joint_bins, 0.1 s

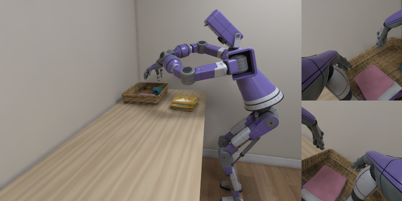R joints 138 35 -117 77 91 -33 37, 700 -125 1011, 12 20 -97, 96 22 17, 92, tips 15 -7 124, 21 100 126, 4 100 125, -12 99 122. L joints 104 21 -60 80 46 -72 50, 681 24 1013, 11 -21 -97, -99 7 -13, 90, tips 15 5 125, 21 -100 126, 4 -99 126, -13 -99 122. Torso joints 393. Base. Camera 202 1533 1333, 30 -90 -30, -95 -31 -3

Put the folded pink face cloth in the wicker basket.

137 134 124 142 120 125 140 255 128 128 128 128 129 128 128 128 128 128 129 128 129 134 130 140 130 122 130 255 128 128 128 128 127 128 128 128 128 128 128 128 128 128 128 128
